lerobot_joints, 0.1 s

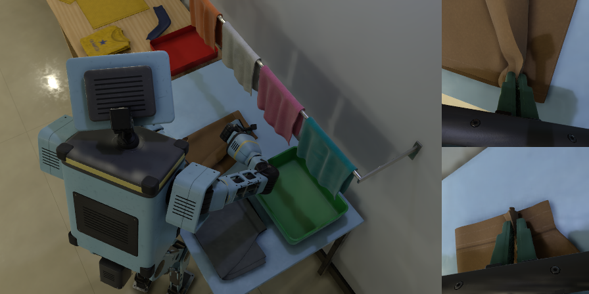R joints 73 33 -82 85 16 -63 114, 623 -217 34, 68 -15 -72, -55 -76 -36, 6. L joints 84 -11 -112 103 61 -95 85, 226 -67 32, 15 21 -97, -58 -78 -26, 2. Torso joints 464. Base. Camera -520 -590 1730, 50 22 -84, 40 -92 -1
{"right_j1.pos": 73.2, "right_j2.pos": 32.7, "right_j3.pos": -81.8, "right_j4.pos": 84.6, "right_j5.pos": 15.6, "right_j6.pos": -63.1, "right_j7.pos": 113.6, "right_grip.pos": 6, "left_j1.pos": 84.3, "left_j2.pos": -11.3, "left_j3.pos": -112.1, "left_j4.pos": 102.8, "left_j5.pos": 61.4, "left_j6.pos": -95.2, "left_j7.pos": 84.8, "left_grip.pos": 2, "t1.pos": 464.5, "forward.pos": 0.0, "left.pos": 0.0, "turn_left.pos": 0.0}

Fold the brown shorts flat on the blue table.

{"right_j1.pos": 72.8, "right_j2.pos": 32.7, "right_j3.pos": -81.7, "right_j4.pos": 84.5, "right_j5.pos": 14.8, "right_j6.pos": -62.5, "right_j7.pos": 114.2, "right_grip.pos": 6, "left_j1.pos": 83.7, "left_j2.pos": -11.9, "left_j3.pos": -112.8, "left_j4.pos": 101.9, "left_j5.pos": 61.0, "left_j6.pos": -95.2, "left_j7.pos": 84.9, "left_grip.pos": 0, "t1.pos": 464.5, "forward.pos": 0.0, "left.pos": -0.1, "turn_left.pos": 0.0}
